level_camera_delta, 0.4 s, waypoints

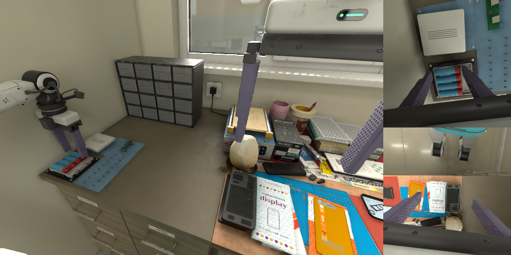R 141 143 178, 0 100 0, -89 0 46, 128. L -435 389 451, -3 100 1, 94 4 -34, 75. Base. Camera 429, 0 53 84, 100 0 0

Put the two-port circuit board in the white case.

L548483526498556492488 B500500500
